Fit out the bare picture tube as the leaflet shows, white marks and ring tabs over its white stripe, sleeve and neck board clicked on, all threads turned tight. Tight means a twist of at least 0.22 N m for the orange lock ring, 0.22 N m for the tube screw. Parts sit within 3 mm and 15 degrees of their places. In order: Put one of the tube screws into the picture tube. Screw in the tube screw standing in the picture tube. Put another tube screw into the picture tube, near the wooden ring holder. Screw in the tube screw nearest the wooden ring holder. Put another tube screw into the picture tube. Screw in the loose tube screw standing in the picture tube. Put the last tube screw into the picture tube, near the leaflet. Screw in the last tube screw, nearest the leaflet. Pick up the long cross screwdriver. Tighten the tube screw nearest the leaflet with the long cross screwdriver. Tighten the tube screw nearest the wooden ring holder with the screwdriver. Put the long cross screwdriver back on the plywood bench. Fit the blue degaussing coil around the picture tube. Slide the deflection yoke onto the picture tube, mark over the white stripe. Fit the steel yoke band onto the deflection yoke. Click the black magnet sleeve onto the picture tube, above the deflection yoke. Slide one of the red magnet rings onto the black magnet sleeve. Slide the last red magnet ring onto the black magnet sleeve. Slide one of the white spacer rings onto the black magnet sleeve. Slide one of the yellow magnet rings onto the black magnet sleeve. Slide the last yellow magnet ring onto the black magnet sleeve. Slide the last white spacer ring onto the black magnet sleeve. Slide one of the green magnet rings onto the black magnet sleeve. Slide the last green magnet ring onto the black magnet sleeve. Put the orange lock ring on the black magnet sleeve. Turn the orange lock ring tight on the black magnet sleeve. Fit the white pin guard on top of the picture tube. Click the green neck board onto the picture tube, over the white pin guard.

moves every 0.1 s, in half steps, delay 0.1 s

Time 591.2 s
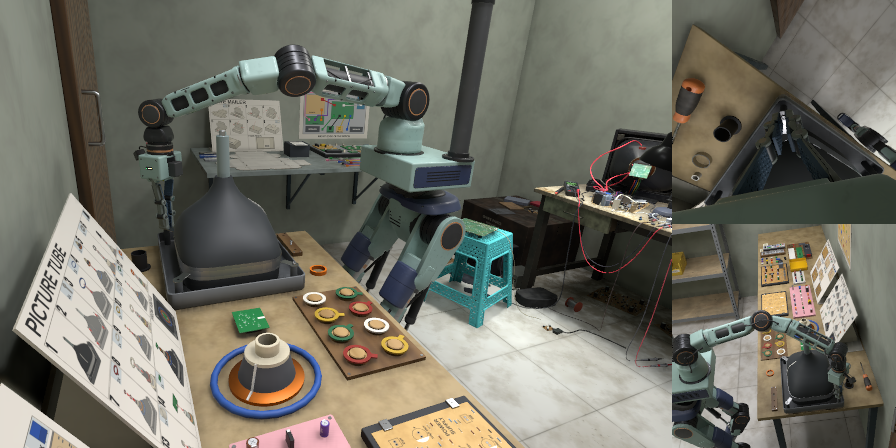C520 R392603518500600500534500594007e474504522

R497498501502608501500
R497498501501608503500
R497498501501610503500e507512486
R498498504500610500500
R498498504500610500500
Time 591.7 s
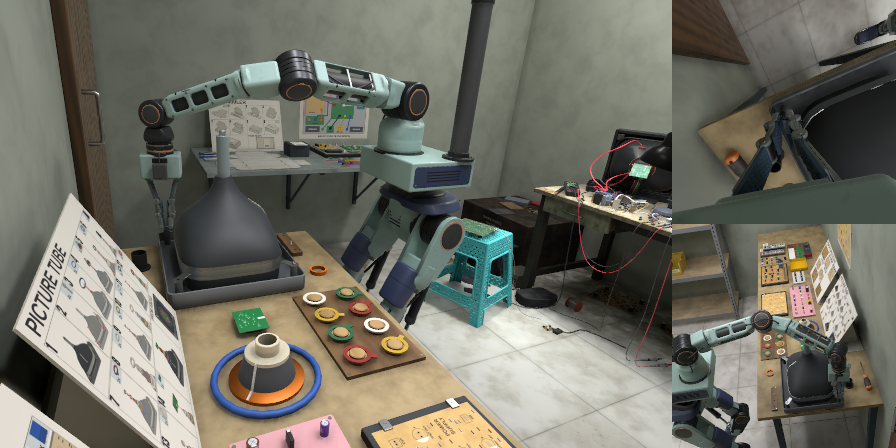C520 R392603518500600500598500518007e475507519

R499498502502610501500
R499498502502602501500
R499498502500564500500e501512494
hold
R499498502502502501500
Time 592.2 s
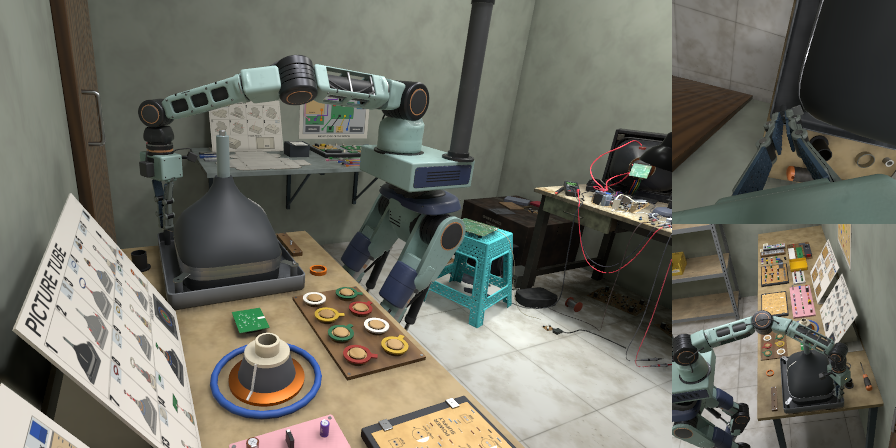C520 R392603518500600499581500441007e476509518

hold
R499498502500492500507
R499498502500454500500
R499500502500412500500
R501502498500394500500
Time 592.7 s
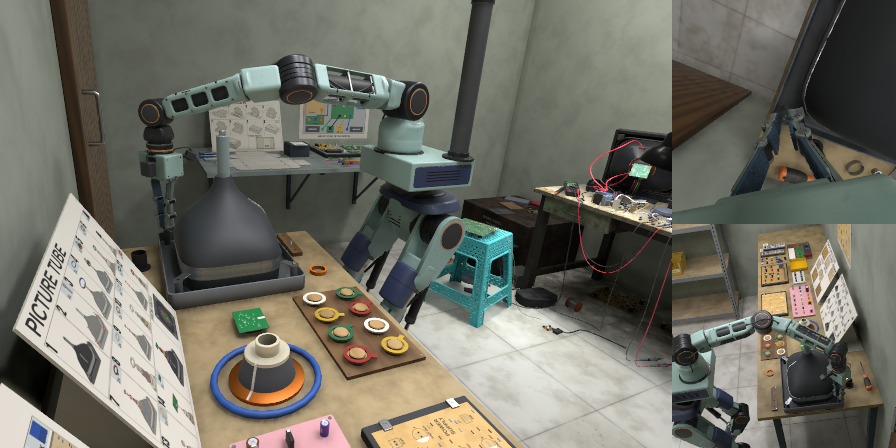C520 R391603518500600500593500463015e476509518

R501500498500392500500
R503500499500390500500e498492504
R500500500500390500500
R500500500500390500500
R500500500500390500500
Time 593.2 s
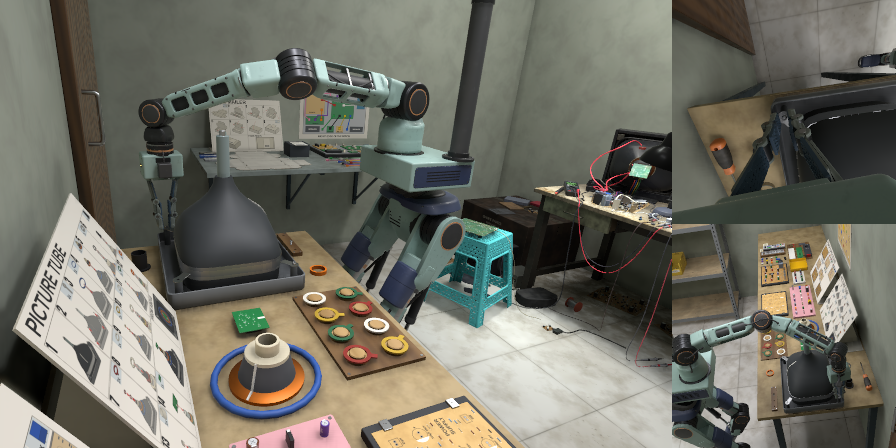C520 R391603518499600500579500561015e475506520

R500500500500390500500e496492507
R500500500500392500500
R500502500501392498500
R500500500500392500500
R502500501500390500500
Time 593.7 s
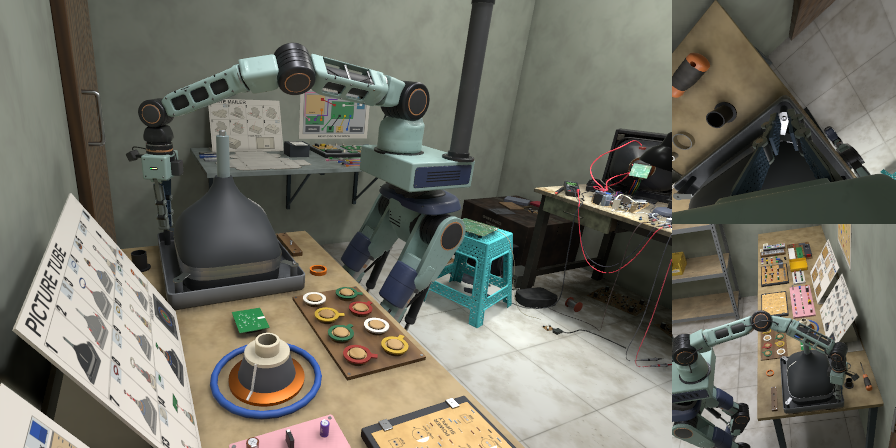C520 R391603518500600500487500599015e474503523

R502500501500392500500e494494508
R500500500500392500500
R500500500500392500500
R500500500500392500500
R500500500500408500492
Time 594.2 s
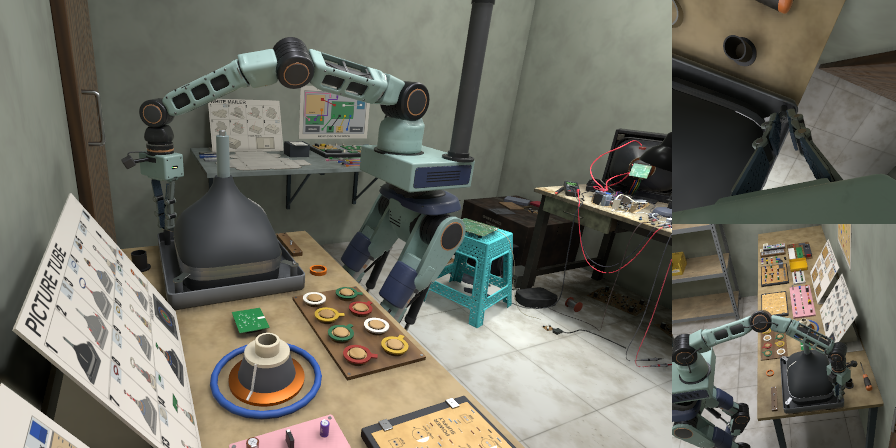C520 R392603518499600500408499539015e473499526

R500500500500484500500
R500500500500566500500e503512486
R498500499500602500500
R498500499500608500500
R498500499500608500497
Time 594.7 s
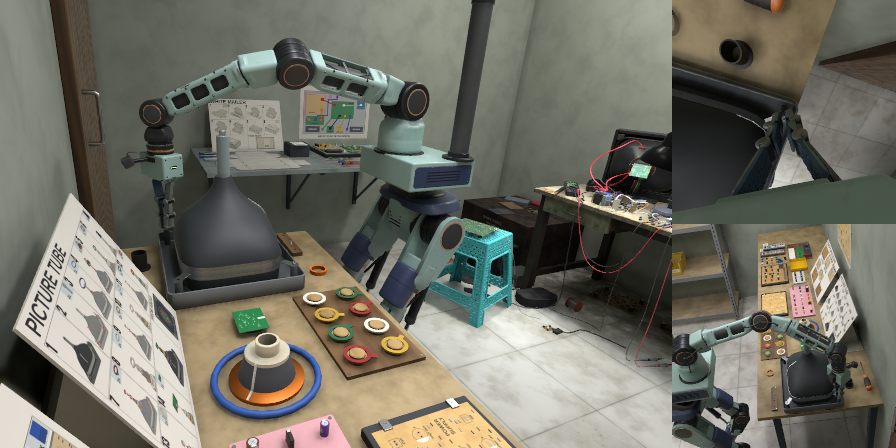C520 R392603518500600500422500563008e473500526

R498500499502608501500
R498500499502608501500e506514483
R497500501500608500500
R497500501500608500500
R497500501502610501500
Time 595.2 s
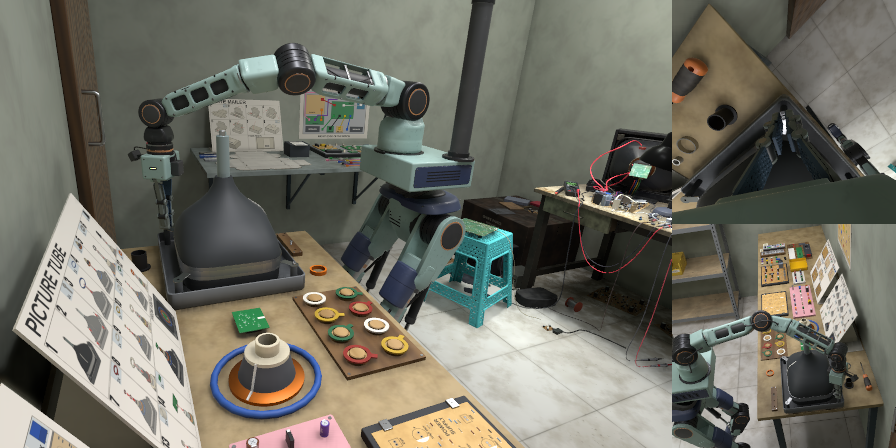C520 R392603518500600500514500599008e474503523

R497500501502608501500e507516486
R497500501502608501500
R497500501502610501500
R499500502501608503500
R499500502501608503500
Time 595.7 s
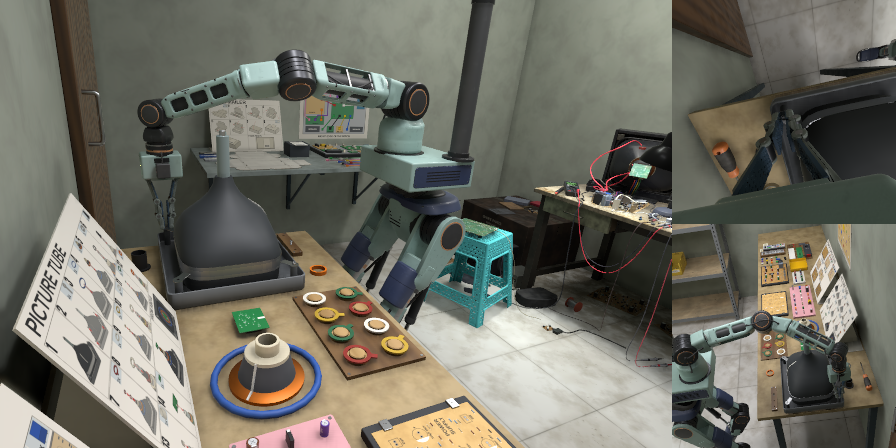C520 R392603518500600500593500537008e475507520

R499500502500608500500e505514491
R499500502500608500500
R499500502502602501510
R499500502502562501500
R500500500500522500500
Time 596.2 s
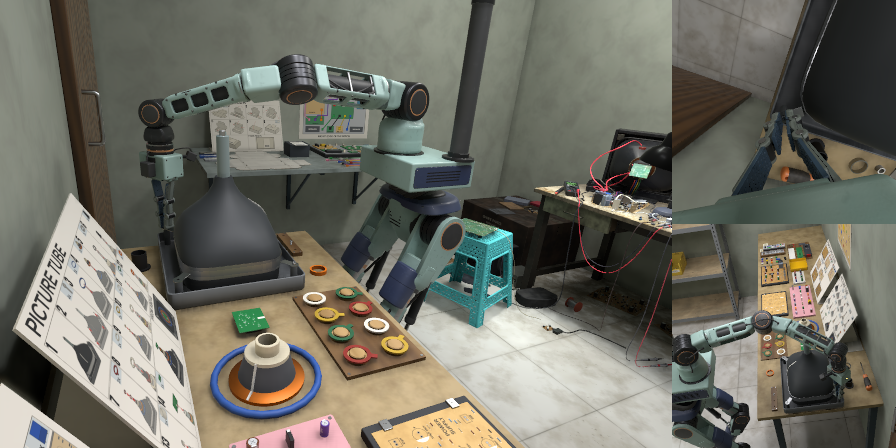C520 R392603518500600500583500445012e476509518

R501500498
R500500500500500500500
hold
hold
R503482508
R506464519
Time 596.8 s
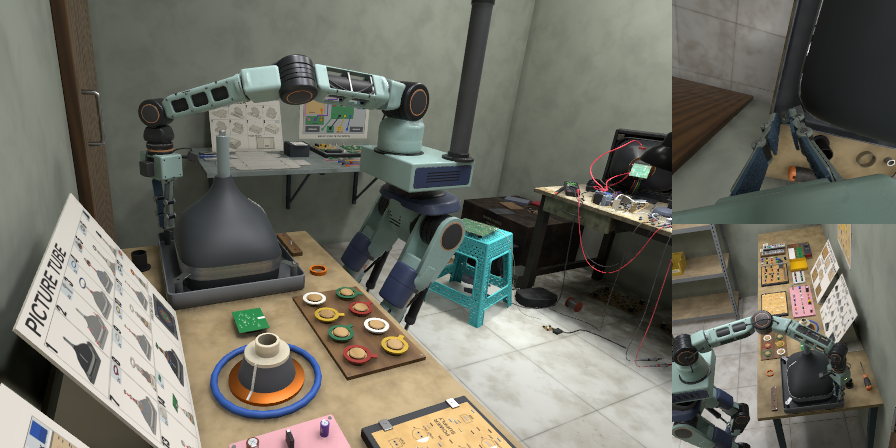C520 R392603518500600500581500441018e476509518

R516456544
R527456565e515452492
R540456576e521448490
R547454575
R556452567
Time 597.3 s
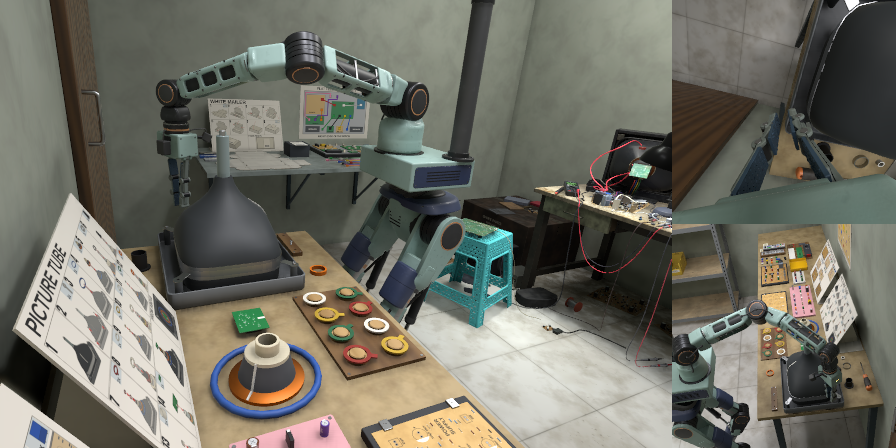C520 R399590534499600499581500441018e480497516

R565450558
R575450547
R581450535e552442482
R586450517
R589452501
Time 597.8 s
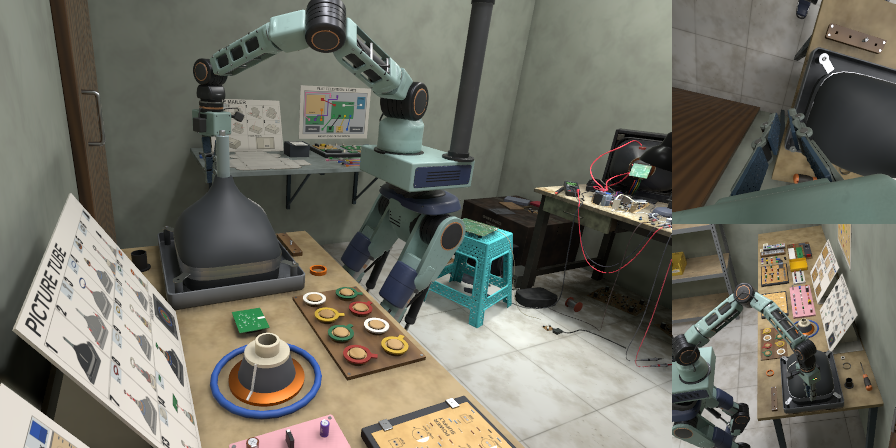C520 R418577547499600499581501441018e492478513

R590458487
R589462476
R582468463e583466477
R572474460
R552486464
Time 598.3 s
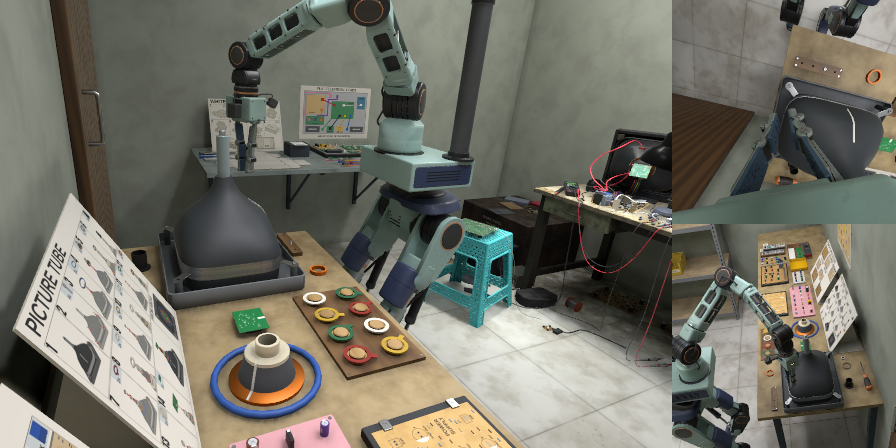C520 R442566541499600500581501441018e514463508

R534494472
R516500486
hold
hold
hold
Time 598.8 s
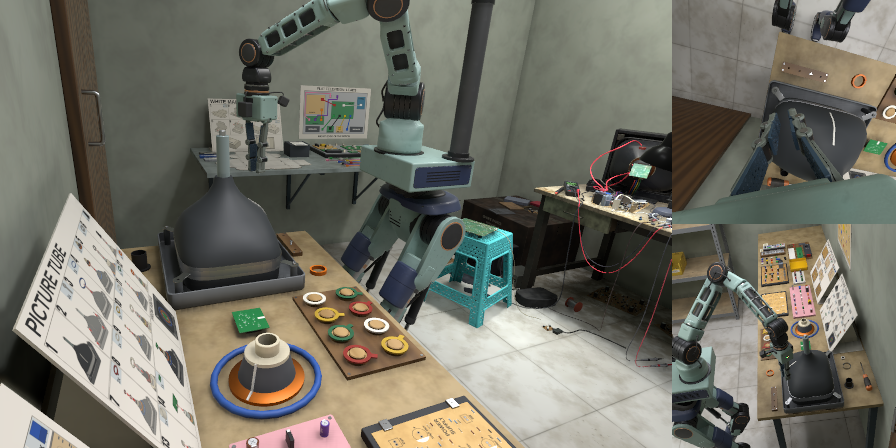C520 R449565537499600500581501441018e524461506

hold
hold
B500502500
B501506500
B501511500
B500516500
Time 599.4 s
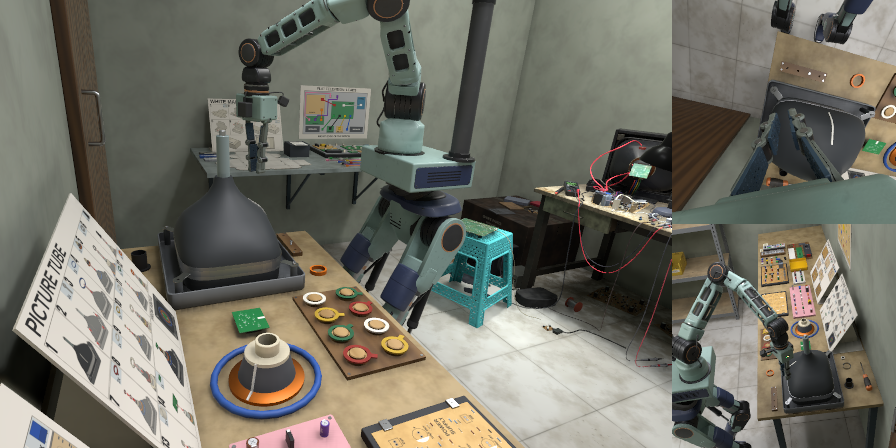C520 R449565535500600500581500441018e524461505

B500520500
B501524500
B501527500
B501530500
B501532500
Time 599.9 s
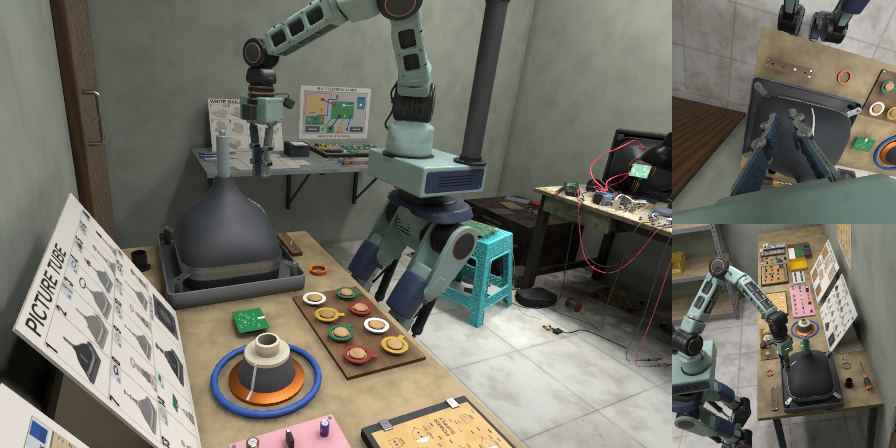C520 R455565524500600500581500441018e529461494

B502534500
B502535500
B501536500
B501537500
B501537500
